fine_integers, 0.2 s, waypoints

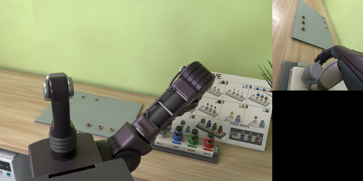R 354 -449 87, 1 0 -100, 93 37 0, 47, tips 13 10 104, 20 69 106, 5 69 105, -8 34 56, -18 33 50. Base. Camera -566 66 877, 79 -33 -51, -36 -93 5
35397,-44930,8689,17644,25889,-3,4691,1301,970,10435,2019,6917,10564,487,6926,10512,-835,3354,5576,-1763,3295,4979,0,0,0

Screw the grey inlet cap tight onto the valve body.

35440,-44992,8635,11259,29299,77,4663,1298,935,10435,2015,6936,10563,502,6996,10510,-837,3363,5479,-1815,3300,4925,11,34,1
